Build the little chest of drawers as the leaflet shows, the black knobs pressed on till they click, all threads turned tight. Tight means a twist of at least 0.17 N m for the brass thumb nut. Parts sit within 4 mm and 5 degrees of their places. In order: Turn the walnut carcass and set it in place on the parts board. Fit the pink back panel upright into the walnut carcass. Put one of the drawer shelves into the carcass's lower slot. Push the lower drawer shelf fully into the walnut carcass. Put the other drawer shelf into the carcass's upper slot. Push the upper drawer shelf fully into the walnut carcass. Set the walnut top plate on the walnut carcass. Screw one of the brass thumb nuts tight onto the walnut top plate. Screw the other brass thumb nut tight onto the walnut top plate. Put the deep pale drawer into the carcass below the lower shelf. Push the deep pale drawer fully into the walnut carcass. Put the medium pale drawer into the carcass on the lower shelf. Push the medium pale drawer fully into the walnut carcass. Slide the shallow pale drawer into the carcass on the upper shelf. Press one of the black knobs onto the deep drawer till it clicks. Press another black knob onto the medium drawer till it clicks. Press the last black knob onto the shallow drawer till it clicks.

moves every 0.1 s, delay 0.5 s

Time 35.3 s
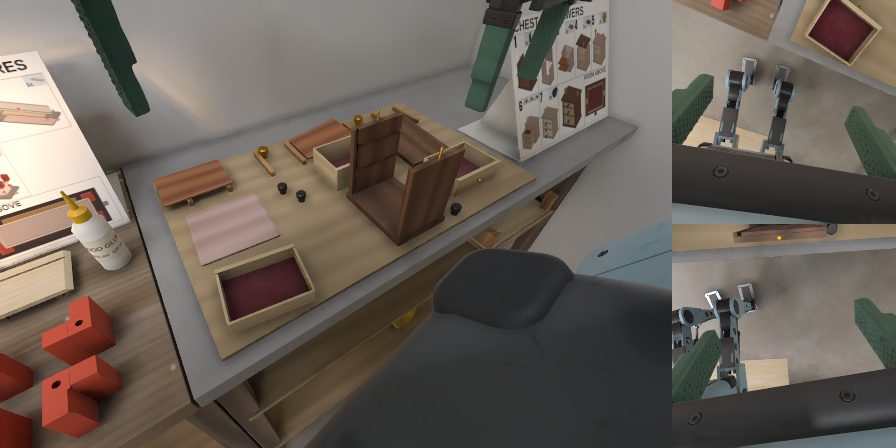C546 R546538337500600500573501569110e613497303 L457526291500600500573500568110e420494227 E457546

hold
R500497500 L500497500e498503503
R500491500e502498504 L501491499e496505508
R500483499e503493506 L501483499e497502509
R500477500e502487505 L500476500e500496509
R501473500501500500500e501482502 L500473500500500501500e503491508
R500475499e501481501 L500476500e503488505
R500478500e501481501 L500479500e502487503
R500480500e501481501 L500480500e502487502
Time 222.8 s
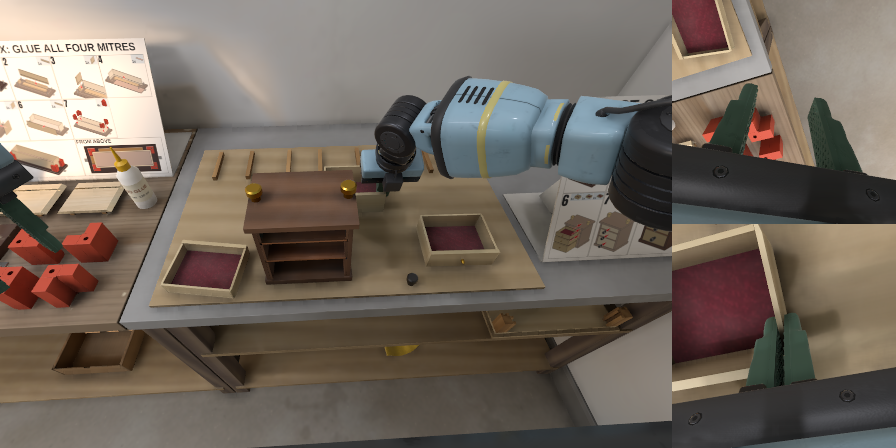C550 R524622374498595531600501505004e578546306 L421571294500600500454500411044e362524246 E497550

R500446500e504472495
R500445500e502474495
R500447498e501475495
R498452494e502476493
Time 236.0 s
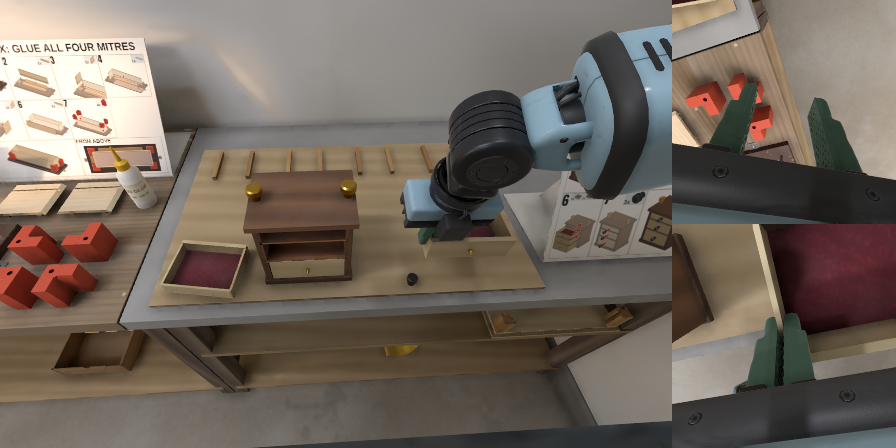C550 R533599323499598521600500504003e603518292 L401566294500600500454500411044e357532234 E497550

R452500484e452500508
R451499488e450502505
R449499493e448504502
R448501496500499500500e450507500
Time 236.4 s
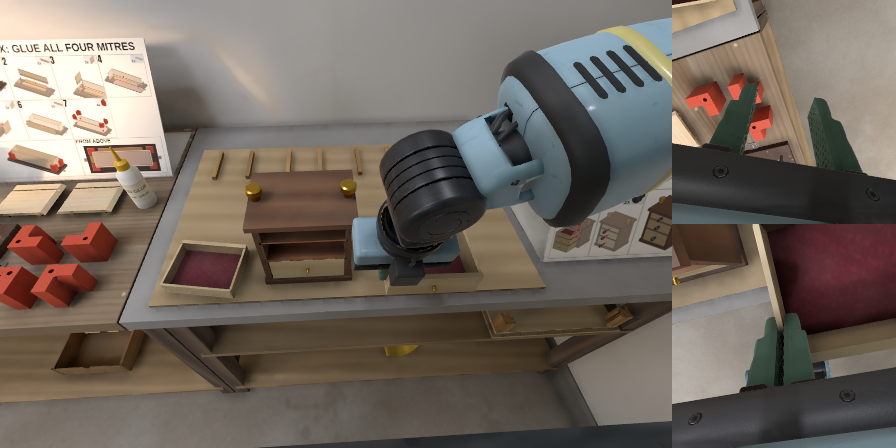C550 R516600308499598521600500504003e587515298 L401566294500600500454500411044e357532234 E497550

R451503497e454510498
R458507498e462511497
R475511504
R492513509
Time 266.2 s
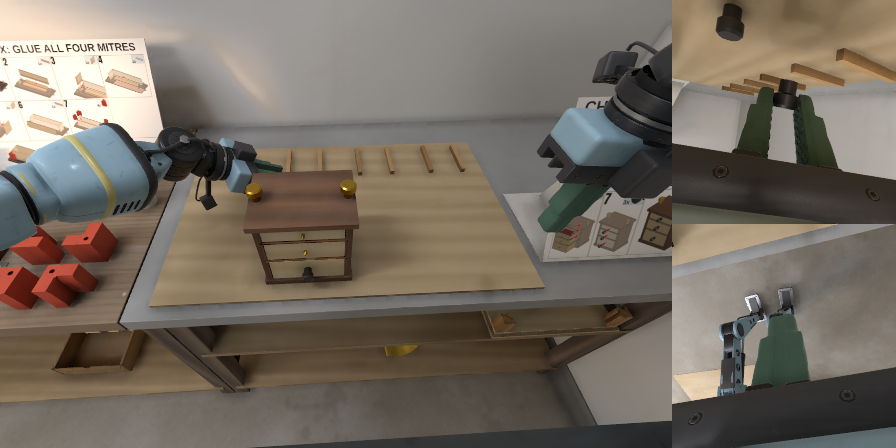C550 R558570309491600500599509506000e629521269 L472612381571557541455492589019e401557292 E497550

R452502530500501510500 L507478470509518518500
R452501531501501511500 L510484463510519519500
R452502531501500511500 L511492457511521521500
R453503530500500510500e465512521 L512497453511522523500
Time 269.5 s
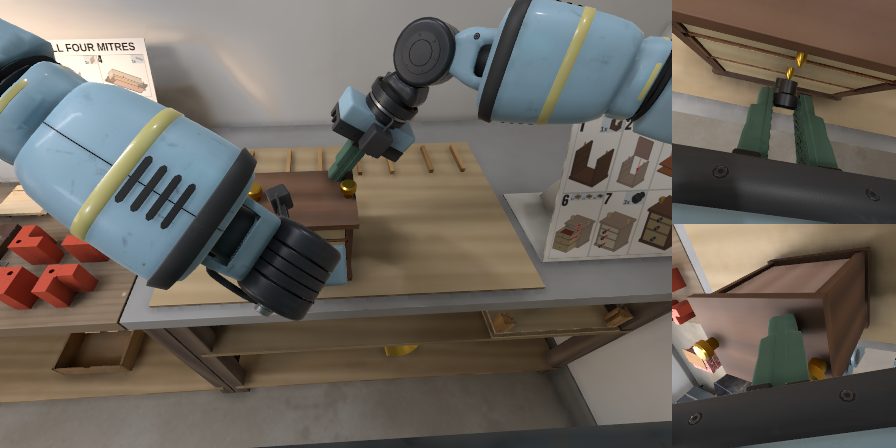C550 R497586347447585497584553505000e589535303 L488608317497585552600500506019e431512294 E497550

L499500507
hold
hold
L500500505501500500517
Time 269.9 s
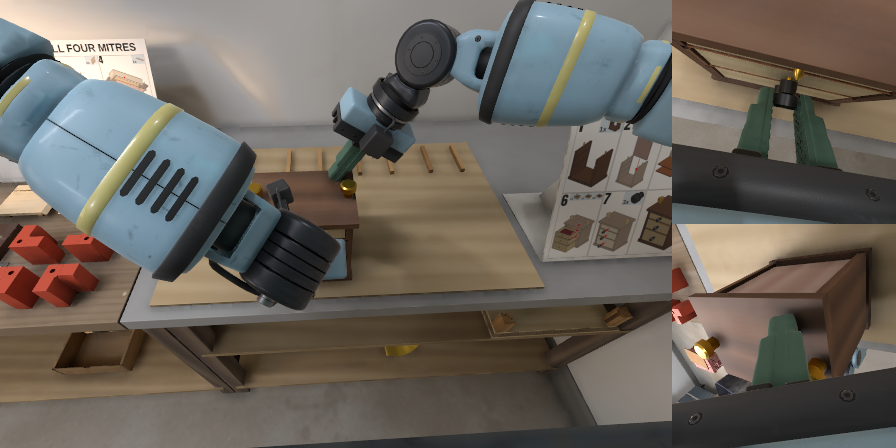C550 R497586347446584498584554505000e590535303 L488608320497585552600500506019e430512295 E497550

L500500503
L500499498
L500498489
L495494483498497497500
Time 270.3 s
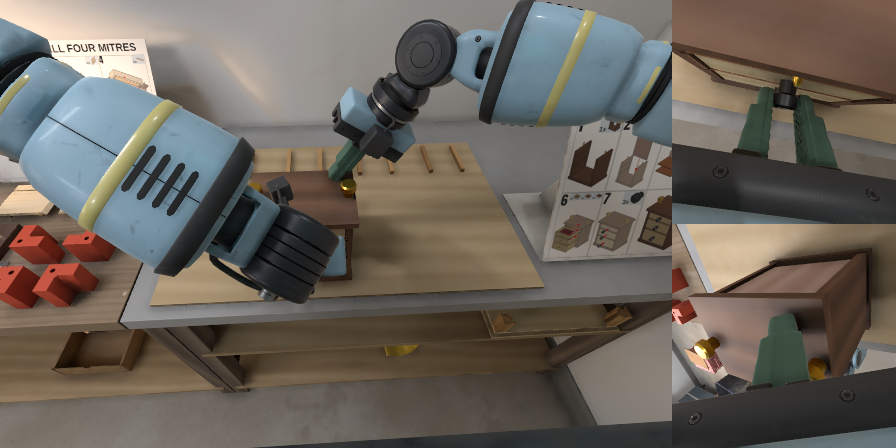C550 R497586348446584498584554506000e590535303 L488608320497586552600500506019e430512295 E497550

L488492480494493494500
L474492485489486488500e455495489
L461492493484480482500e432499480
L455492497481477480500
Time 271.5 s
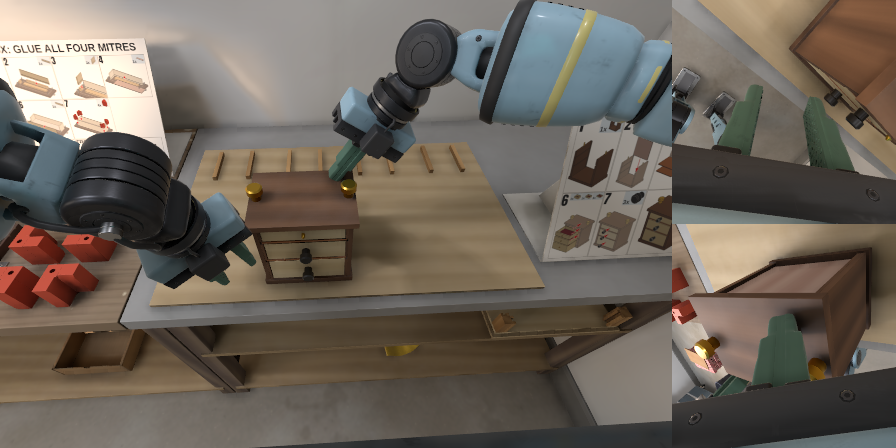C550 R498586347446584498584554505000e590535303 L462601312520596520577472557036e388515279 E497550

L504512551494492493500e520521524
L506513553494493493500e525523526
L506513553494492493500e530523527
L510512549493490492500
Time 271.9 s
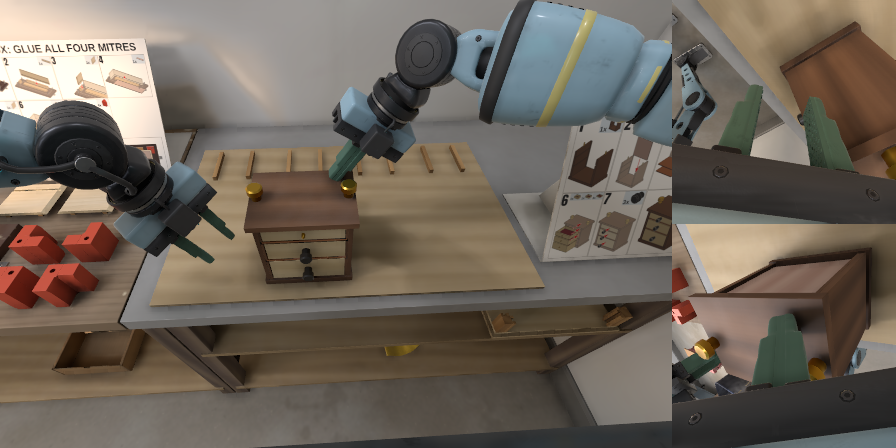C550 R498586347446584498584554505000e590535303 L455601324535593508557472577036e378524273 E497550

L516513543491488490500
L525513535488484486500
L532513528486481484500
L536514521485480483500
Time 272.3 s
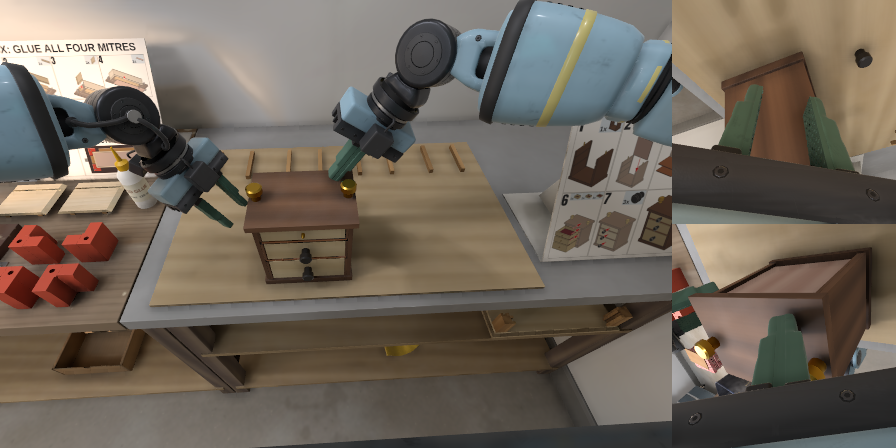C550 R497586347446584498584554505000e590535303 L456606346545589503543475587036e387533283 E497550

L536514516485480483500
L524517510490487489500
L510518505496495495500
L502512502
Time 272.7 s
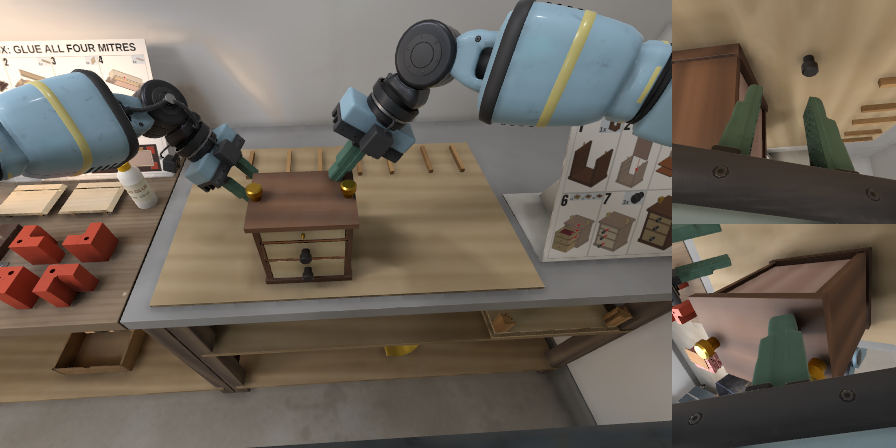C550 R497586347446584498584554505000e590535303 L465611363560580500520484597036e402546294 E497550

hold
hold
hold
hold
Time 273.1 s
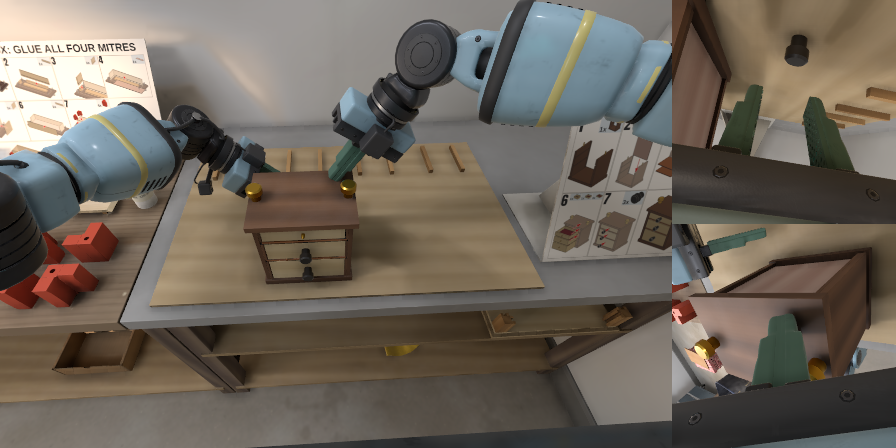C550 R497586347446584497584554505000e590535303 L477618369574567502496500600036e414558297 E497550

L500501501
L500502502
hold
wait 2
L501509502499499500500
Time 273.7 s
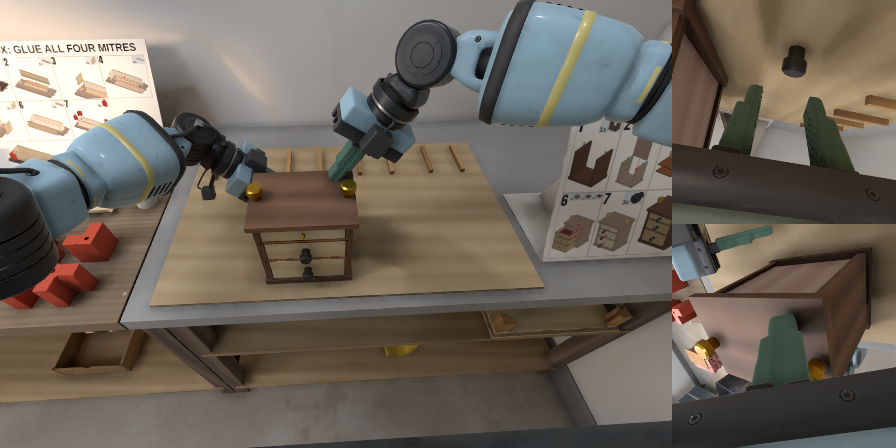C550 R497586347446584498584554505000e590535303 L477620369574567503496500600036e415561297 E497550

L501517503498499500500
L501518502
L501513502
L500508501
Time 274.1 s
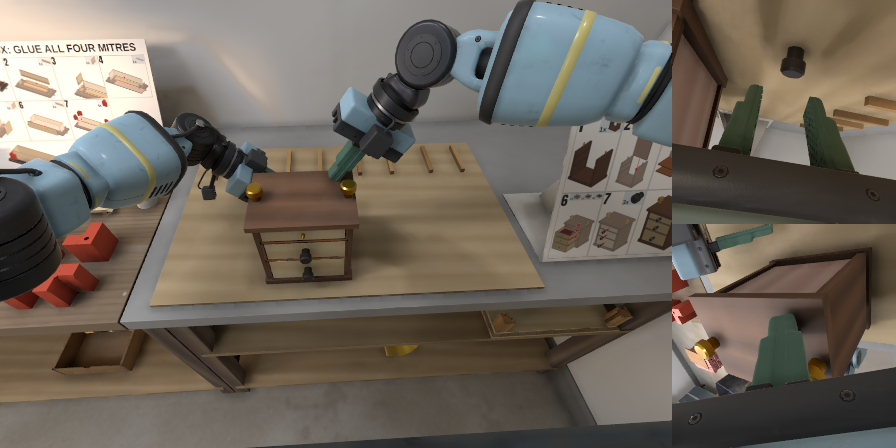C550 R497586347446584498584554505000e590535303 L477620369574567503496500600036e416561297 E497550

L500503501
hold
L500501501500500500478
hold
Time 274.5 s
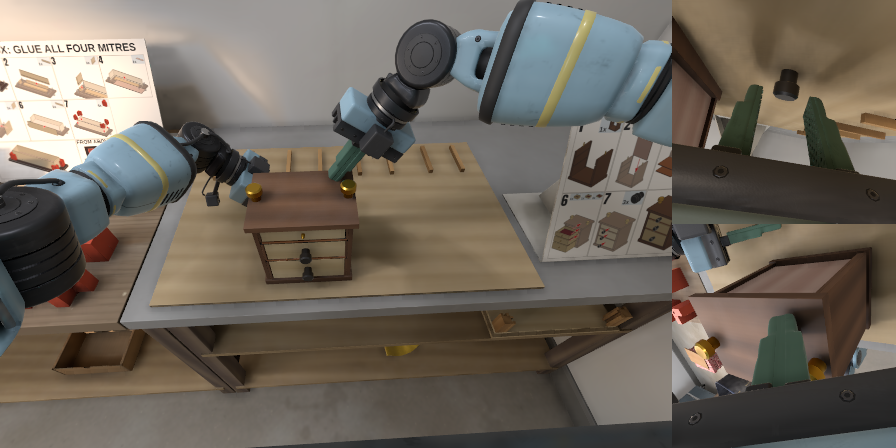C550 R497586347446584497584554505000e590535303 L477626370574567502495502600036e420565297 E497550

hold
hold
hold
L500500501500500500494
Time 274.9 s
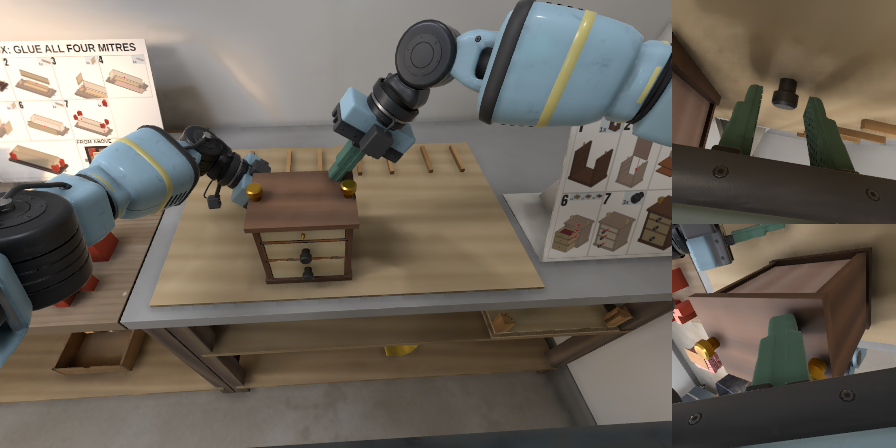C550 R497586347446584498584554505000e590535303 L477627370574567502495502600035e422566297 E497550

hold
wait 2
L500495501
L499487500501501501500
L492475496506506507500
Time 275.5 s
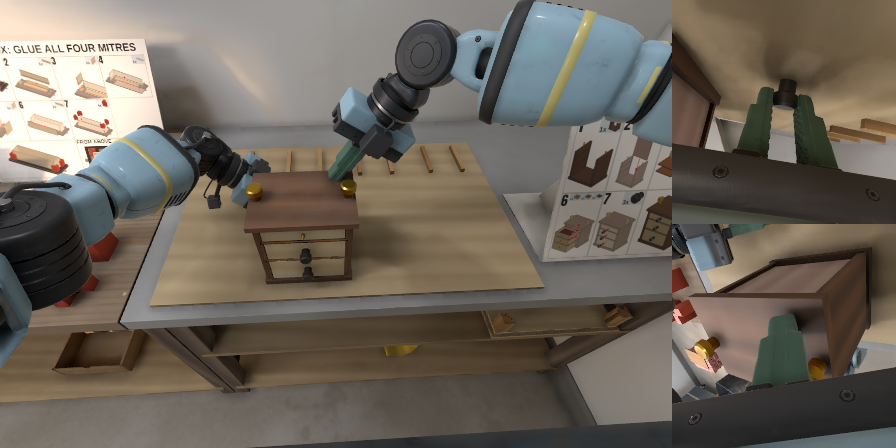C550 R497586347446584498584554505000e590535303 L477627370574567502495502600019e421566297 E497550

L484465490511513513500e467458497
L478459486515517517500e467448495
L476460484517519519500
L476463482517519519500
L477469479515518518500
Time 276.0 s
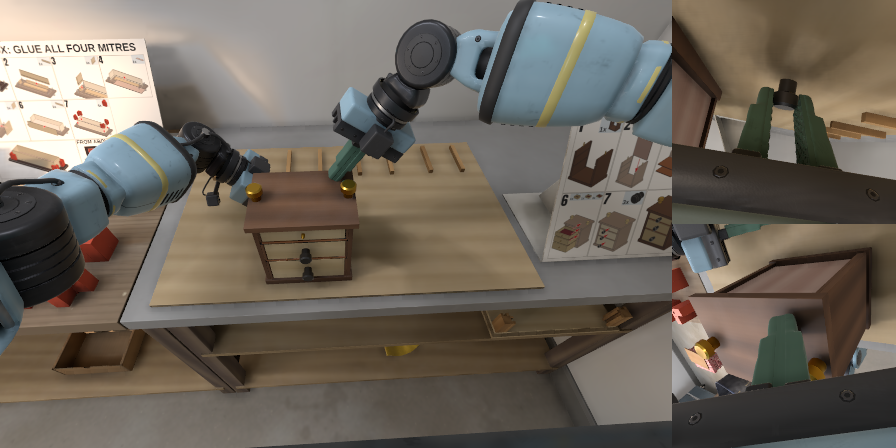C550 R497586347446584497584554505000e590535303 L477624370574567503496501600019e419564297 E497550

L478478475513515516500
L480487472511512513500
L483498467508509510500
L485507462505507507500e476484478
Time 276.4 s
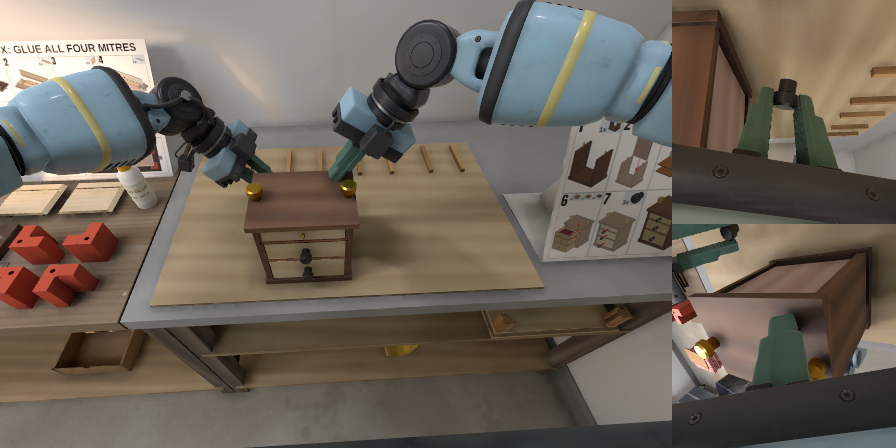C550 R497586347446584498584554505000e590535303 L469607364557582504520481596019e405543295 E497550

L487516458503505505500e477488478
L489520456503504504500e476496478
L491521456503504504500e477508481
L495518459504505505500e478514483
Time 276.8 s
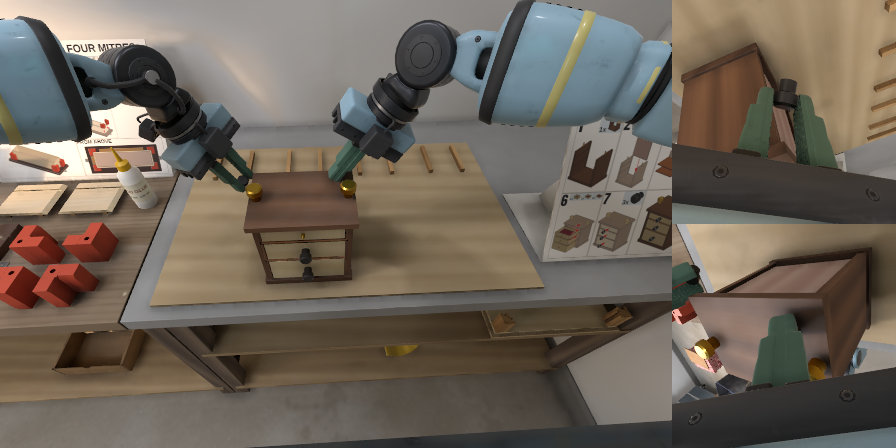C550 R497586347446584498584554505000e590535303 L459597353538592512547470583019e393528287 E497550

L501514465505507507500e488510491
L508509471507508509500e500500500
L516504478510511511500
L523499483512513514500
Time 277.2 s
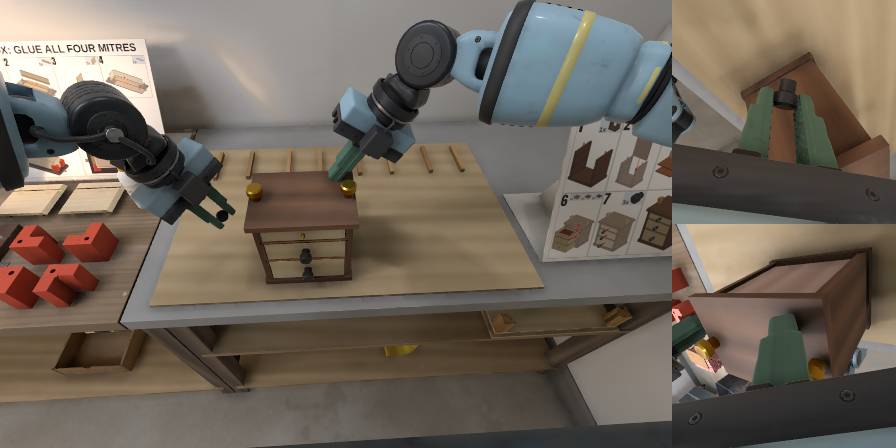C550 R497586347446584498584554505000e590535303 L453602334531594516556468576019e383523277 E497550

L532492490515516517500
L538487495517518518500
L543483499517519519500e565475531
L546481501518519520500e574474527
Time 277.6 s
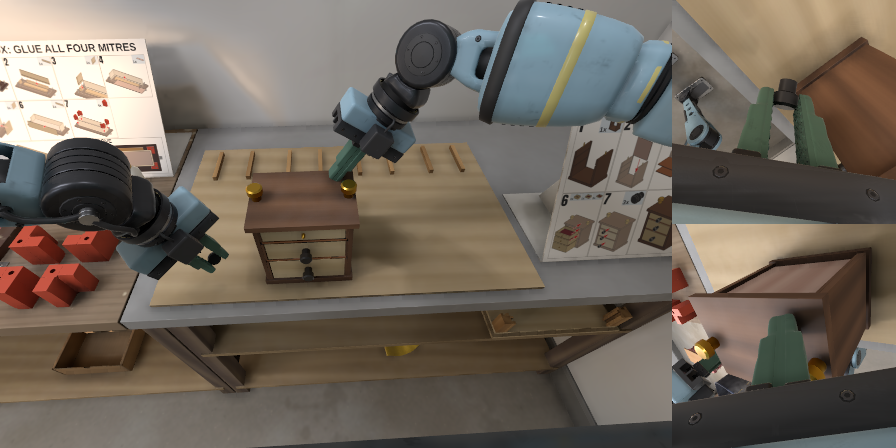C550 R498586347446584498584554505000e590535303 L453608318524595522567468567019e378526273 E497550

L547481501519520520500e577477519
L543482502517519519500e572480509
L527491507511512512500
L511501512505505505500
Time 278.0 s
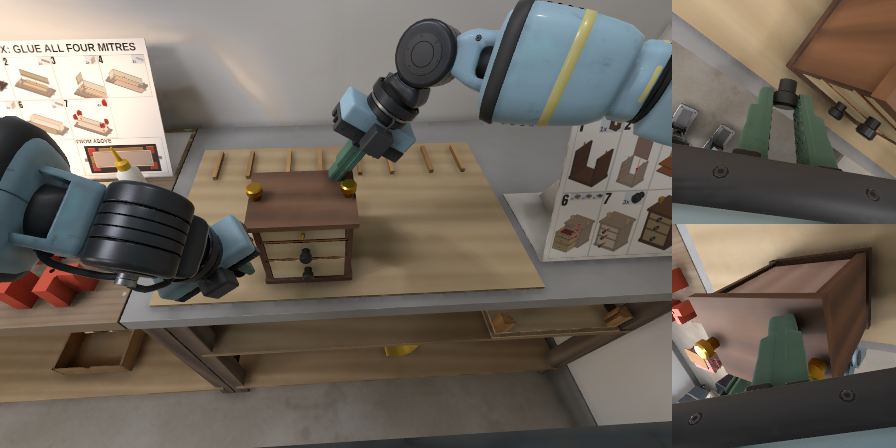C550 R497586347446584498584554505000e590535303 L466605312508592539587474542019e393519284 E497550

L502505510
hold
hold
hold
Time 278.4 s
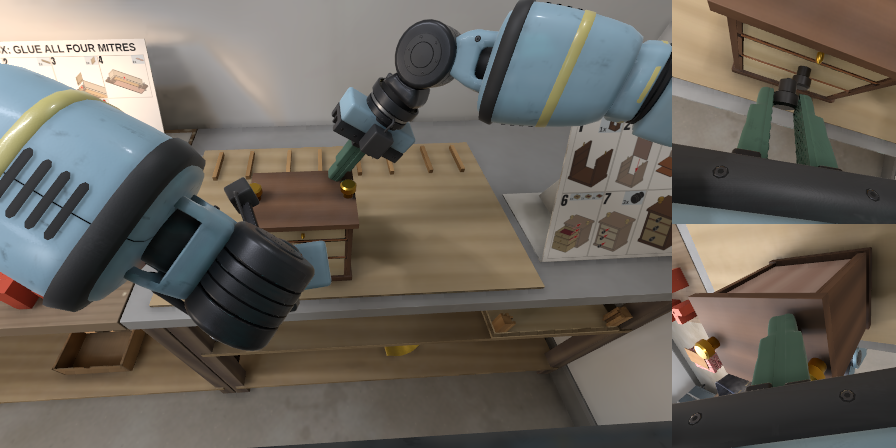C550 R497586347446584498584554505000e590535303 L485597313498579562599496510019e425509292 E497550

L498501504500500500500
L497502507501500500500
L498502507
L500501506
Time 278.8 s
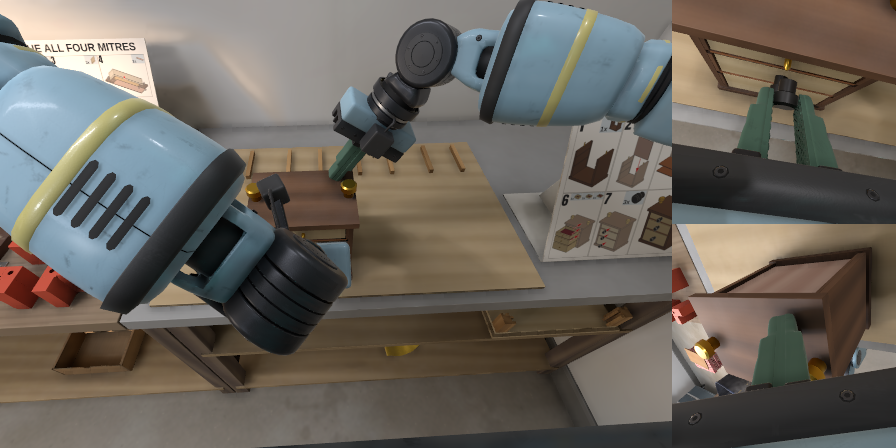C550 R498586347446584498584554505000e590535303 L489597316497576565600500505019e430509293 E497550

L500500506
L499500506
L499500506
L500501507
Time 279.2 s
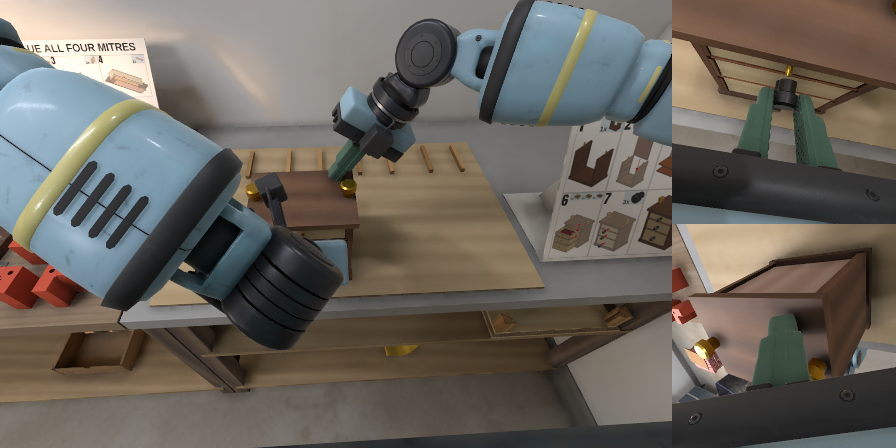C550 R497586347446584498584554505000e590535303 L488597317497575566600499505019e429509293 E497550

L500501507
L499500508
hold
hold
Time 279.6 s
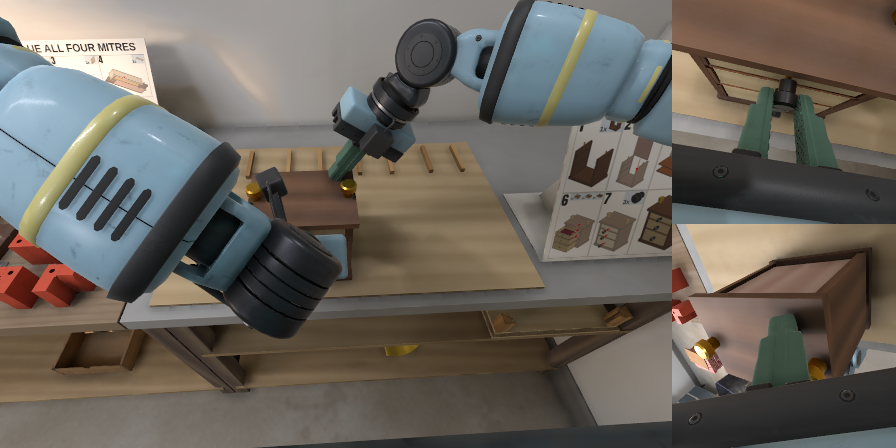C550 R497586347446584498584554505000e590535303 L488597319497575566600500505019e429510293 E497550

L500501507
hold
L500501507501499500517
R501505500 L500501506
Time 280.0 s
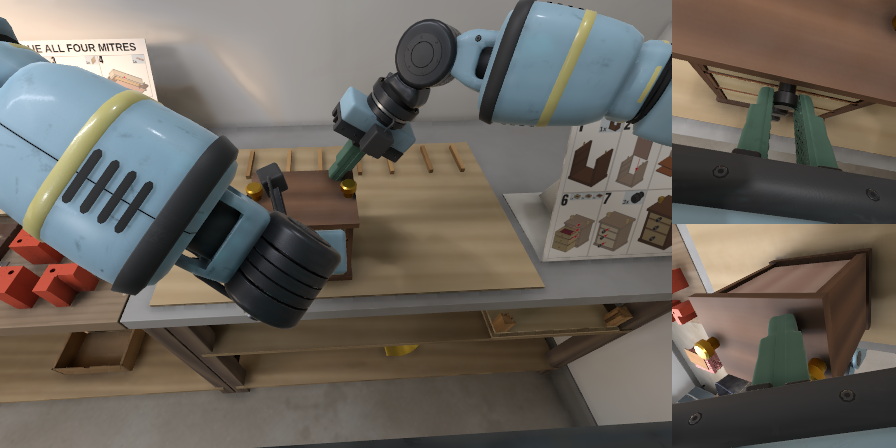C550 R498586348446584498584554506000e590535303 L488597321497576565600500505019e428510293 E497550

R501498500499500499500 L500501503
R502485500500500500500 L501499494
R505474500501500501540 L500496487
R518478498501500501540e515489493 L496494481499500500500
R533489497500500500540e528493487 L488492479497498500514
R544497496500500500537e534501485 L473488485494496498500
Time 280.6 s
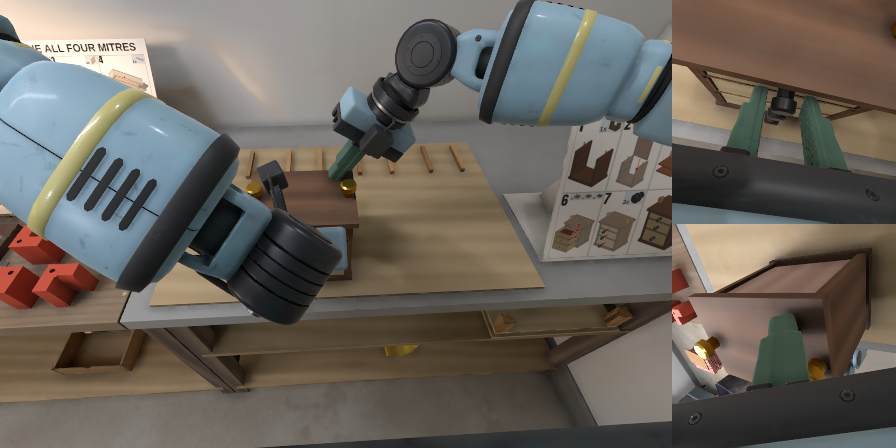C550 R498586348446584498584554505000e590535303 L488597322496575566600500506028e428510293 E497550

R547500495e535503482 L458486492491494497500e449486480
R547501495e534503481 L450485495490493497500e436496476
R545500495e530504481 L449485495490493497500e433506472
R535501496e522504485 L450485495490493497500e434513468
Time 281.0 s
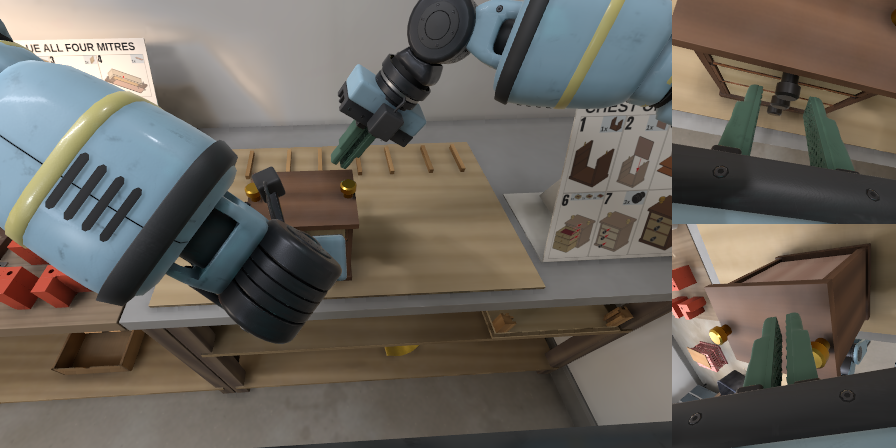C550 R501578347445584498584555505014e593532301 L487596317497575566600500506036e428508292 E497550

R523500498e513502490 L450484495490493497500e439518464
R511501499 L450485496490493498500e446523464
R504501500 L452486496490493498500e454523464
L463489497492495498500
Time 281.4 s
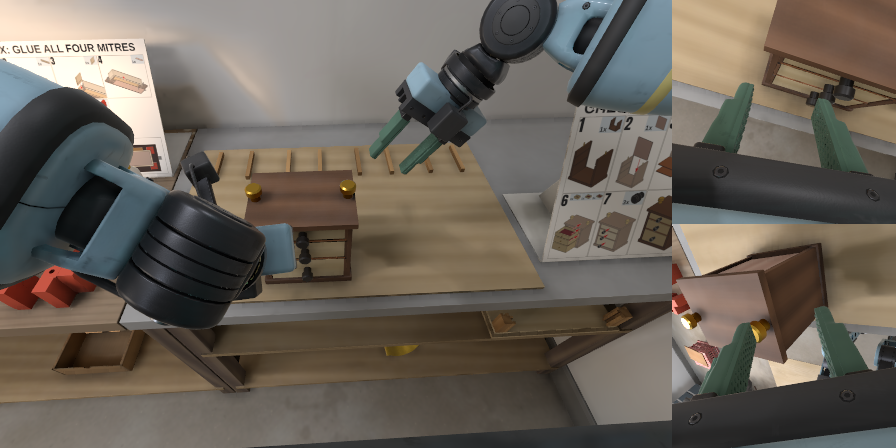C550 R521577345445584499583555506051e608532293 L471590312495583556599497514050e408505285 E497550

L476492498495497499500
R500501500 L489497499498498500500
hold
L500500500
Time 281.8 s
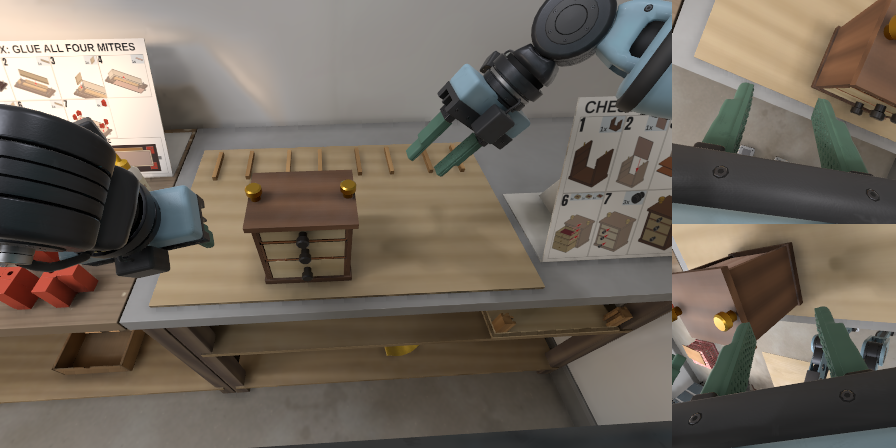C550 R532577344445584498584555506051e615533288 L449583310494590543597495525050e380512269 E497550

L500500500
hold
hold
hold
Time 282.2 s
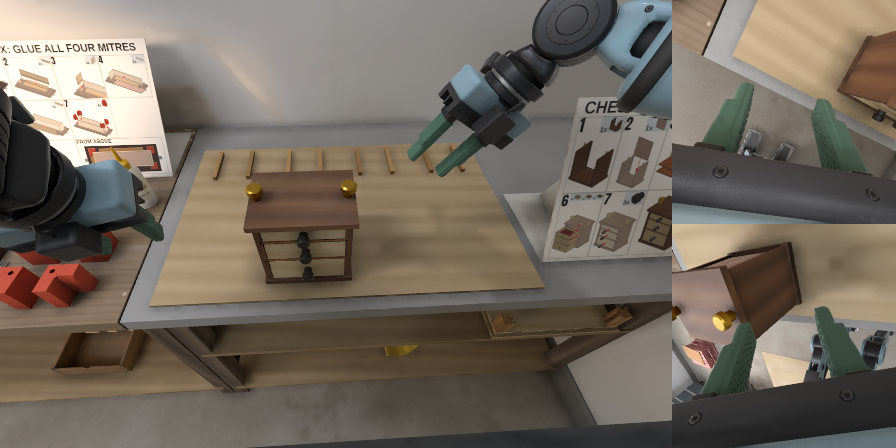C550 R533577344445584498584555506051e616533288 L438579309494593535595495530050e371517260 E497550

hold
hold
hold
hold
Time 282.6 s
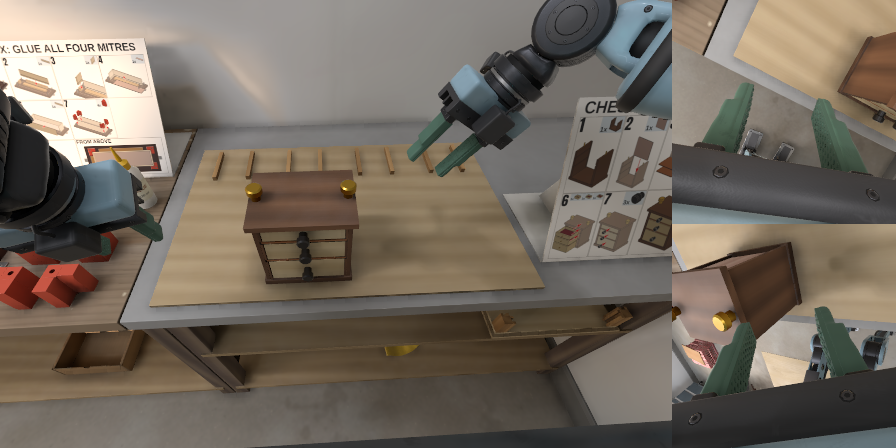C550 R532577344445584498584555506051e615533288 L438579309493593535595495530050e371517260 E497550

hold
hold
hold
hold
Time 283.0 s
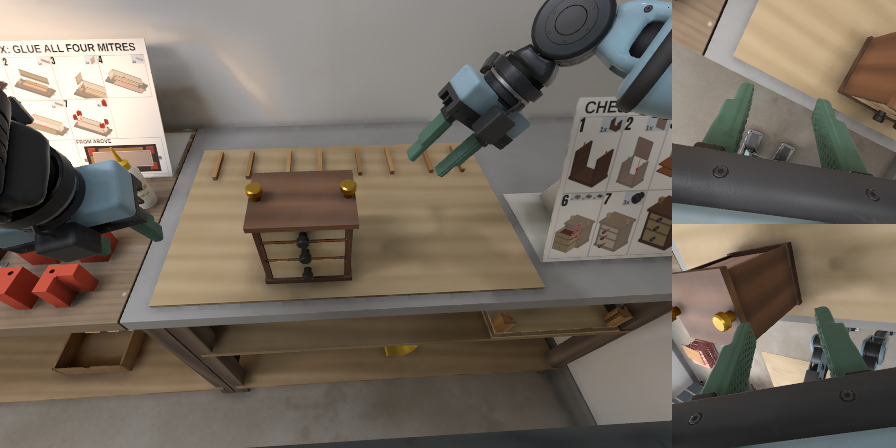C550 R532577344445584498584555506051e615533288 L438579309493593535595495530050e371517260 E497550

done
